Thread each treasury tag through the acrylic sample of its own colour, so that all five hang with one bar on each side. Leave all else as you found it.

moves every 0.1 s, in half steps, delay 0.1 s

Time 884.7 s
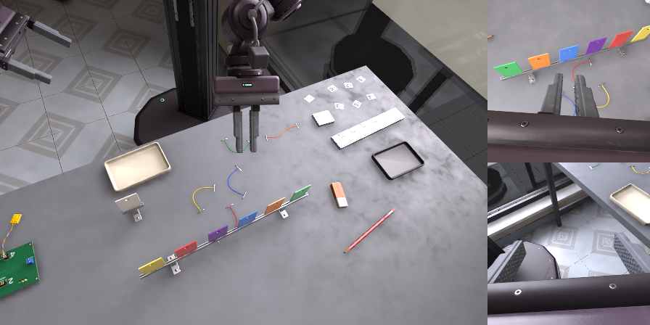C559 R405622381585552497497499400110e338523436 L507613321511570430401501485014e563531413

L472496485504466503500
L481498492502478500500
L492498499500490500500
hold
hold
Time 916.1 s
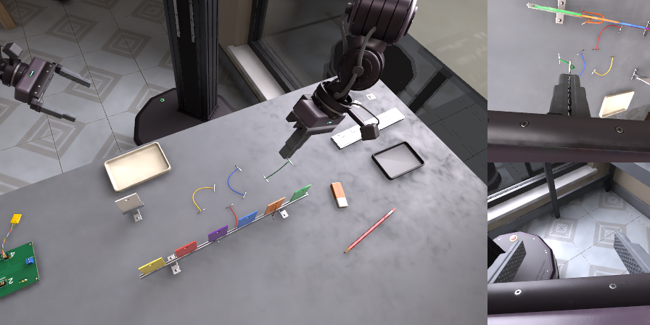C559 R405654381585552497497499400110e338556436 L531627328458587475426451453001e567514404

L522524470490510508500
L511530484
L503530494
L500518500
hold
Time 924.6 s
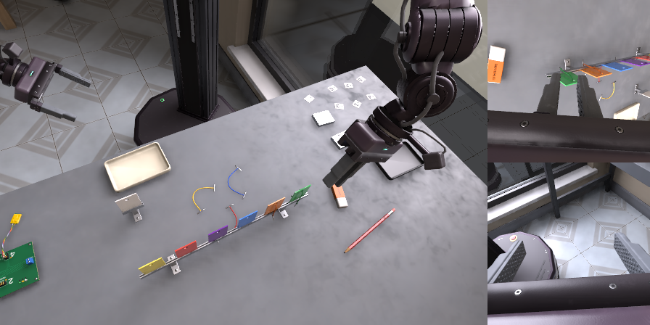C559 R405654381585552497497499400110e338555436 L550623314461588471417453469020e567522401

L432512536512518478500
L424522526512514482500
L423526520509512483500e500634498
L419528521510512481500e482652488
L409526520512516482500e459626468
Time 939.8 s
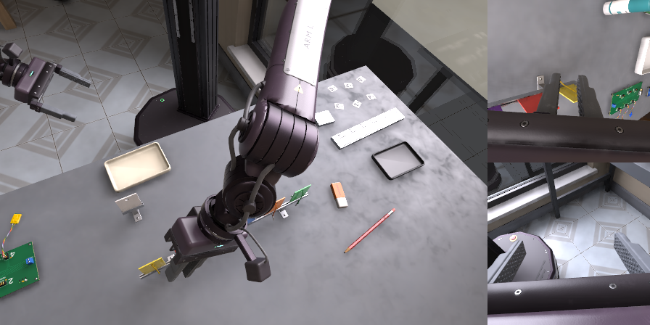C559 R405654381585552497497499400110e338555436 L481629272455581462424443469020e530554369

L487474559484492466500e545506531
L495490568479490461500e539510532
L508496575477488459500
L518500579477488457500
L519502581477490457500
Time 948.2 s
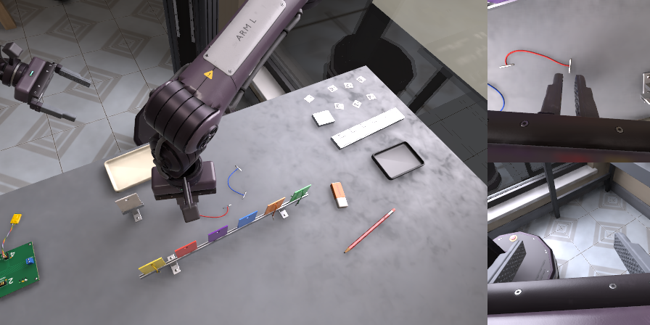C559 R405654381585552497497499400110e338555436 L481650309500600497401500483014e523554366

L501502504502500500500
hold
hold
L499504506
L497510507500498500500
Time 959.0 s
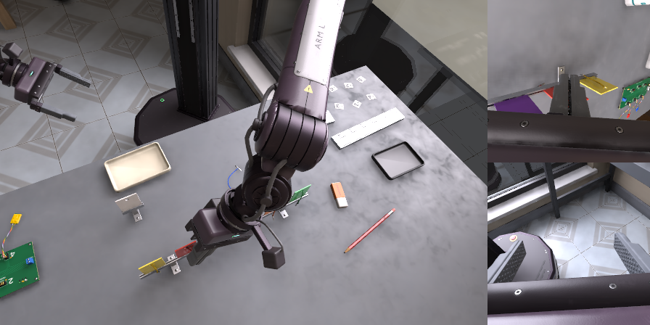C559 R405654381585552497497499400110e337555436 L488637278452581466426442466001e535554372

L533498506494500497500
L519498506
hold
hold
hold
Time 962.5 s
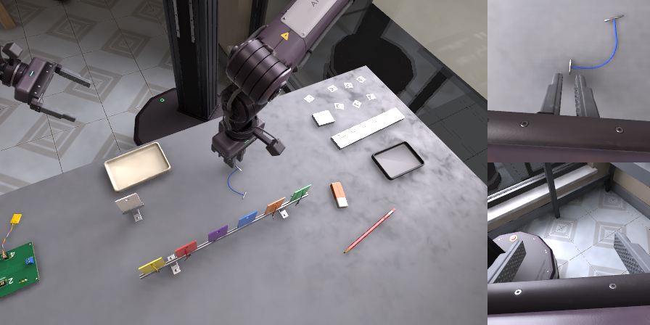C559 R405654381585552497497499400110e338555436 L505651338499600501430500428015e553549384

hold
L499506504498502500500
L497514506500506500500
L497514506
L497510506
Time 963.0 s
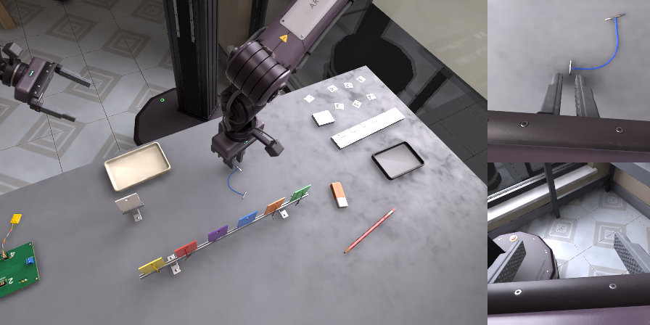C559 R405654381585552497497499400110e338555436 L505653339499600501429500430015e553550384

hold
hold
hold
hold
hold
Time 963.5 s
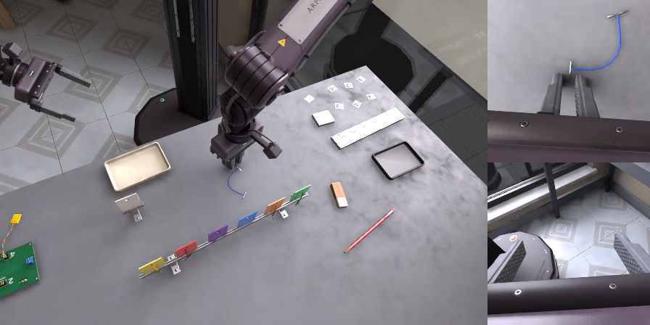C559 R405654381585552497497499400110e338555436 L505654339499600501428500430015e553550384

L500500502500500500495
hold
hold
hold
L500500502500500500497
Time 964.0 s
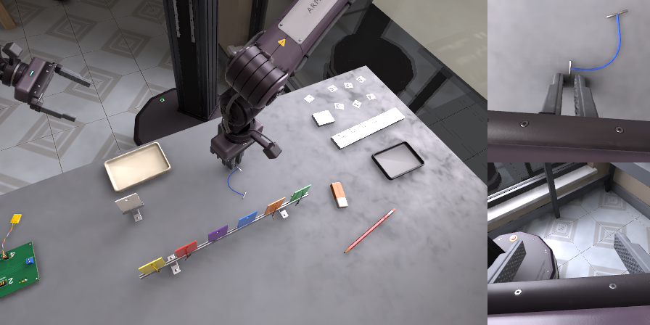C559 R405654381585552497497499400110e338555436 L505654339499600501428500430010e553550384

hold
L500500502500500500497
hold
hold
hold
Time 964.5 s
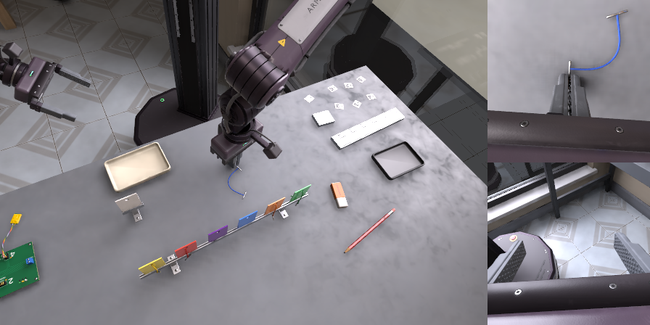C559 R405654381585552497497499400110e338555436 L505654339499600501428500430001e553550384

L500480502
L500458500498502502505
L499434494493504507500
L498420489490506512500
L500412480486510518500
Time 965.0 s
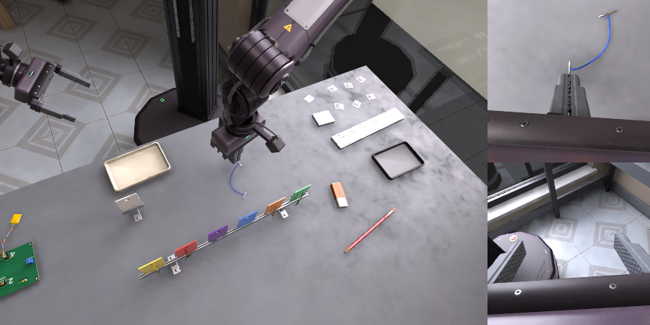C559 R405654381585552497497499400110e338555436 L505646338497600499427497431001e556546386

L500416469484512521500
L500436455481512523500
L502460445481512525500
L503480440481514525500
L504492436479514525500
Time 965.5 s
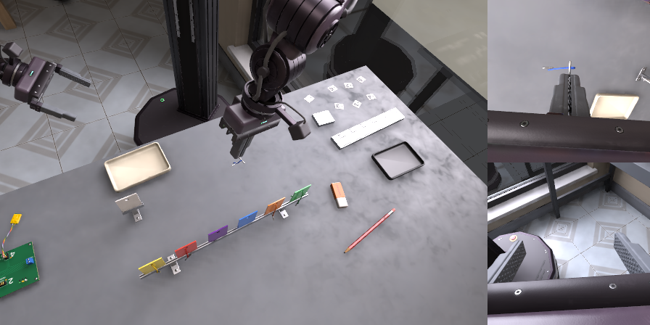C559 R405654381585552497497499400110e338555436 L505627326473595483424469444001e564535395

L504498434479514525500
L506504436481512525500
L506516448484510521500
L505524460487508514500
L502530478493504507500
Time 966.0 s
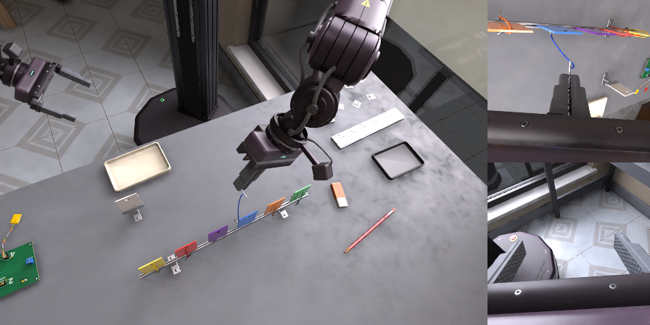C559 R405654381585552497497499400110e338555436 L506628310453584474427446459001e563538394

L502530490
L502520498
hold
hold
hold
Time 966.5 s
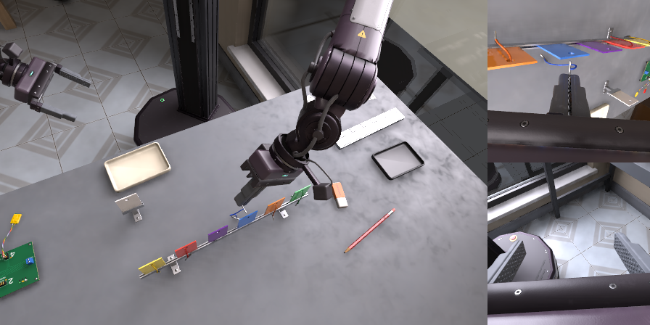C559 R405654381585552497497499400110e338555436 L507635306449582472428442462001e561542391

hold
L500498500
L503496494
L503496493
L505498493
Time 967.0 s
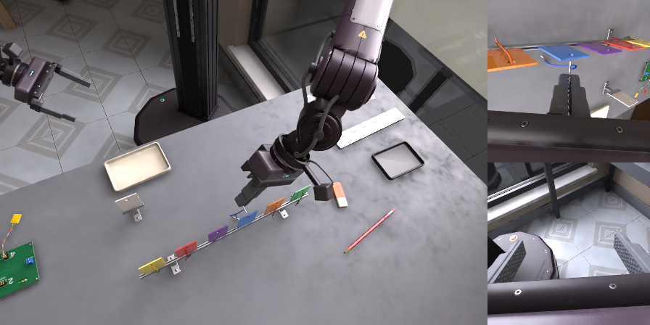C559 R405654381585552497497499400110e338555436 L508635305450582472428442462001e560543391

L506498491
L506496489
L507496487
L506498489
L503498494
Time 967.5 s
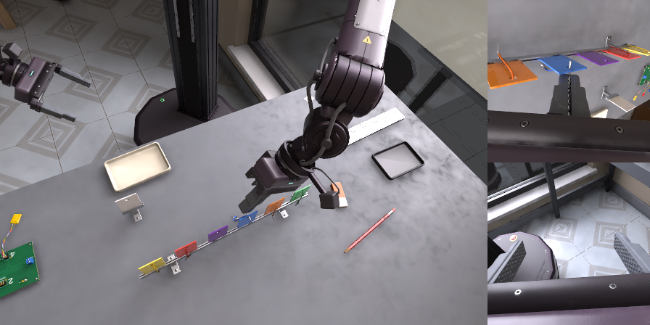C559 R405654381585552497497499400110e338555436 L510635302450582472428442462001e559544389

hold
hold
L500496502500498500513
hold
hold
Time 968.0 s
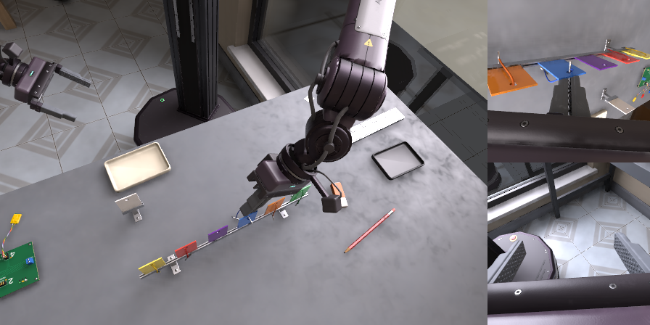C559 R405654381585552497497499400110e338555436 L510635301450582472428442461001e558544388

hold
hold
L497492506
L494484511498502500512
L495472515
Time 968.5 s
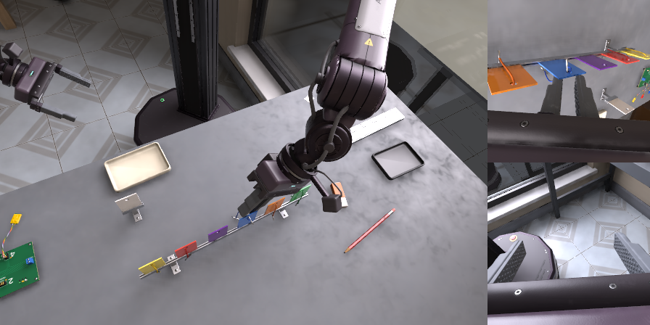C559 R405654381585552497497499400110e338555436 L510634301450582472428442461021e559543389

L501460514500500500500
L509460508
L511468498
L510478488
L512488480502500500500
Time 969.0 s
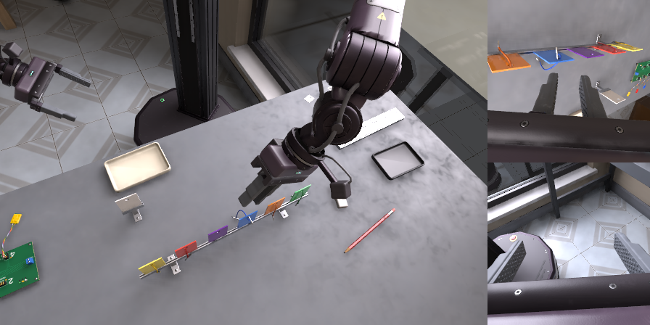C559 R405654381585552497497499400110e338555436 L511626302450582472428442462026e561540391

L513498476e478510474
L513504472
L508514477
L500528488
L493534497
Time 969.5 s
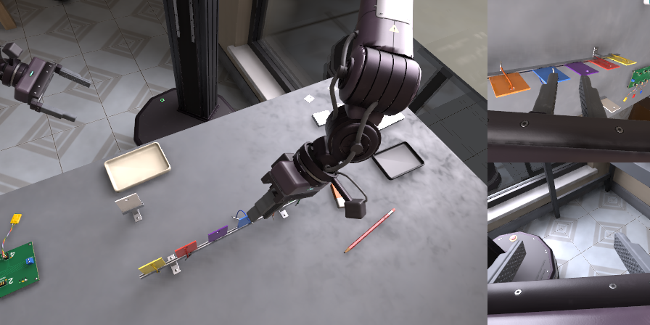C559 R405654381585552497497499400110e338555436 L515626295449582473428442461026e557542386

L489536502
L489534506
L491528506
L493516507
hold
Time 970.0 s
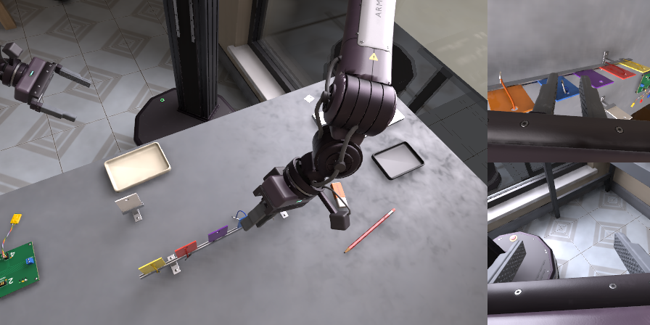C559 R405654381585552497497499400110e338555436 L512636295449582473428443461026e553547384

hold
hold
L500498502500500500474
hold
hold
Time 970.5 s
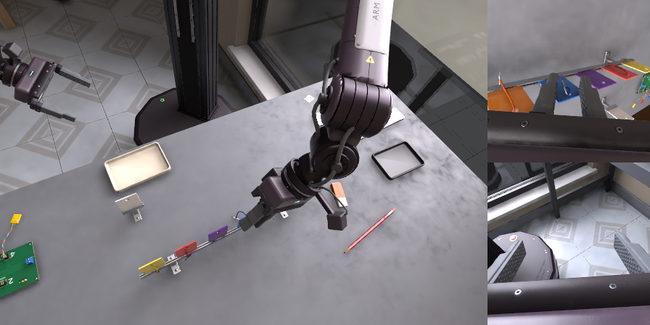C559 R405654381585552497497499400110e338555436 L512637295450582473428443461026e553547384

hold
hold
hold
hold
hold
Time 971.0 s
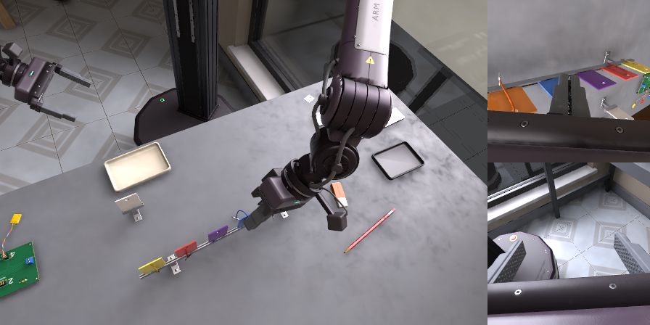C559 R405654381585552497497499400110e338555436 L512637295449582473428443461001e553547383

L509496496491500496500
L522496490485500493500
L534498494487500493500
L538500503491500496500
L540500505494500497500
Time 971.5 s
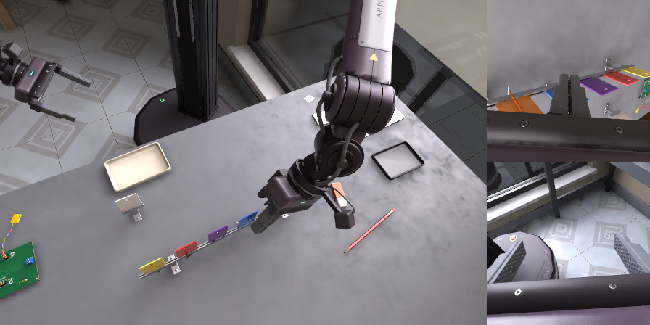C559 R405654381585552497497499400110e338555436 L516637293452581466426442465001e555546386

L533498506496500497500
L519500506
hold
hold
hold
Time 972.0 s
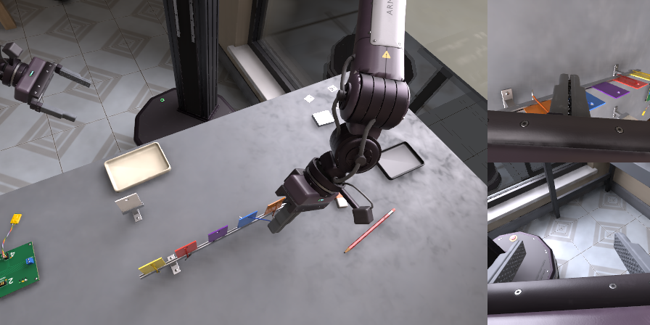C559 R405654381585552497497499400110e338555436 L524637294454581464425443467001e557545387

L500496502498500500519
hold
hold
hold
hold
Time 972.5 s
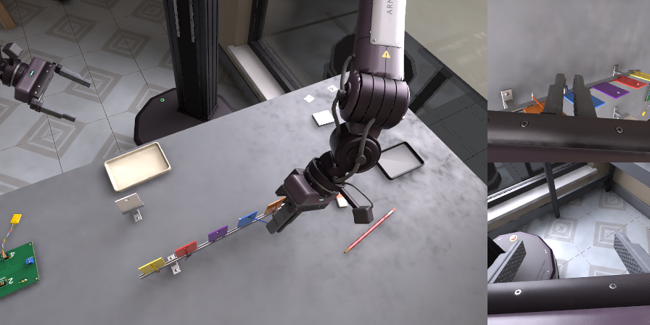C559 R405654381585552497497499400110e338555436 L524637293454581464425443468018e557545388

L497484504
L497464504500500500540
L497442507499500496540
L492426513498498491540
L479434523493496484540
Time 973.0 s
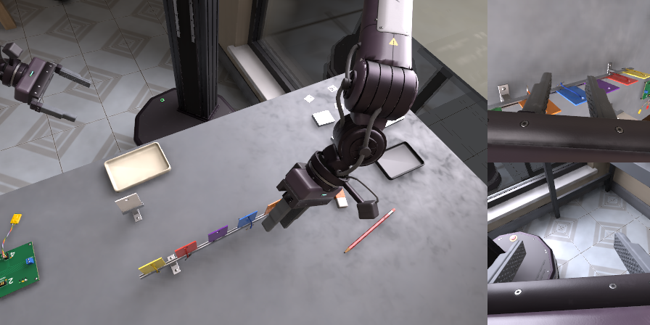C559 R405654381585552497497499400110e338555436 L523630294455581463424443468049e559542390

L467458533489496473540
L460474539488494467533
L458478539486494467500
L460480541486494467500
L460480541486494467500
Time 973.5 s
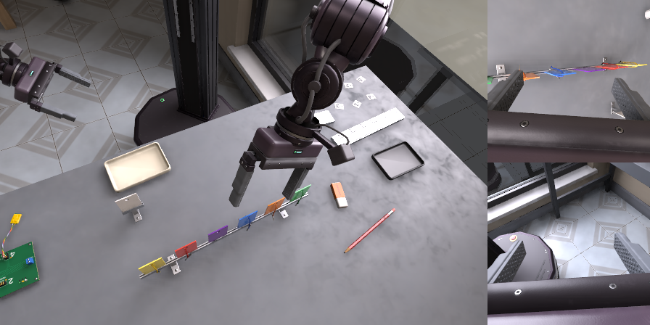C559 R405654381585552497497499400110e338555436 L515619302478585453414460469110e565533397

L460478541486494467500
L460478541486492465500
L462476542486492465500
L460476539486494467500
L465480534487494469500e448542439
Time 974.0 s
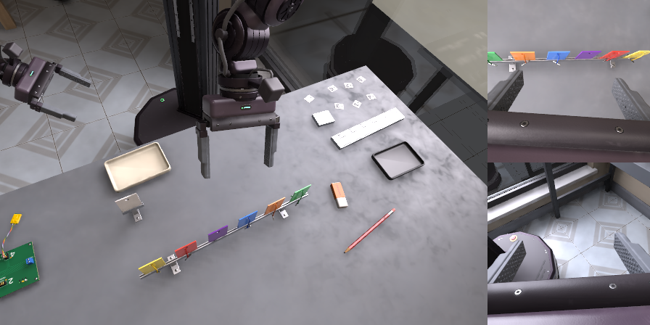C559 R405654381585552497497499400110e338555436 L504613313508580441407485467110e562537392

L470482529488496475500e442532440
L482486519493496484500
L494494509498498491500
hold
L502500502
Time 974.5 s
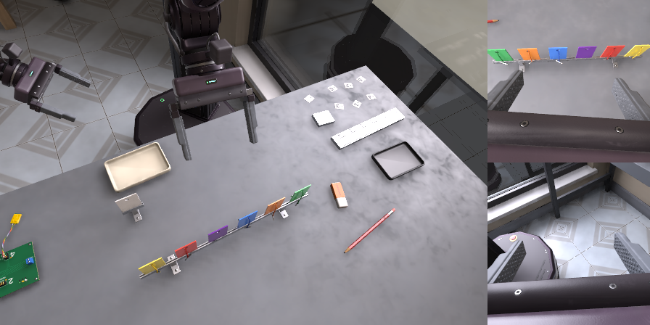C559 R405654381585552497497499400110e338555436 L498609319524572435406500465110e552544381

hold
hold
hold
hold
hold
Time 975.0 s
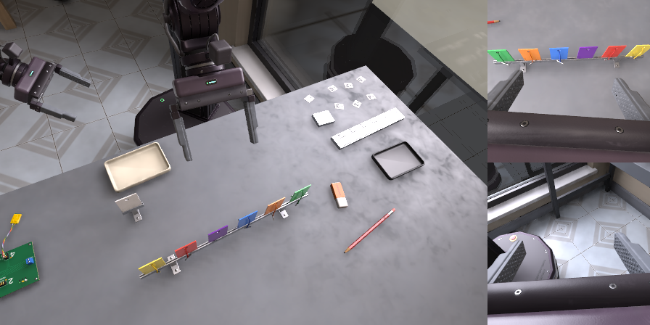C559 R405654381585552497497499400110e338555436 L498610319525572435406500465110e551544381

hold
hold
hold
hold
hold
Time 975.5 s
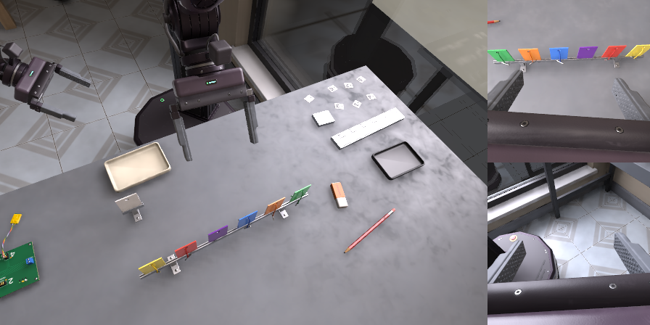C559 R405654381585552497497499400110e338555436 L498610319525572435406500465110e551544381

hold
hold
hold
hold
hold
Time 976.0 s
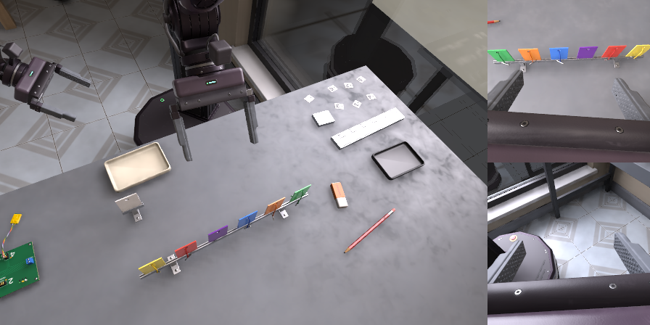C559 R405654381585552497497499400110e338555436 L498610319525572435406500465110e551544381

done
